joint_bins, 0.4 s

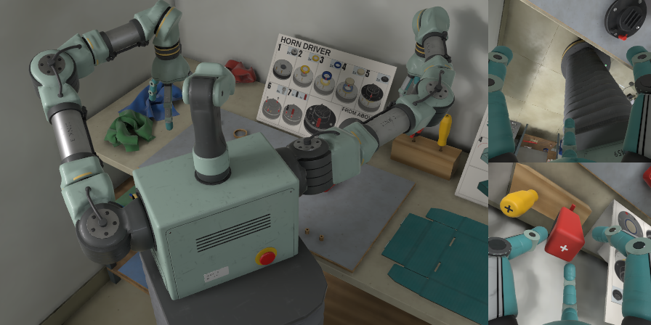R joints 79 82 -59 55 -153 133 70, 339 -739 1025, 0 0 -100, 85 52 -1, 63, tips 0 -40 147, 34 20 147, -34 20 147. L joints 116 5 -91 84 -102 115 -48, 450 -55 1152, 0 0 -100, 0 -100 0, 142, tips 0 82 147, 71 -41 147, -71 -41 147. Torso joints 373. Base. Camera -759 234 1986, 71 -27 -64, -40 -92 -5

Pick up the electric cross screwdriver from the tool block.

87 131 126 130 184 71 165 115 128 128 128 128 128 128 128 128 128 128 128 128 128 128 128 128 255 128 128 128 128 128 128 128 128 128 127 128 128 128
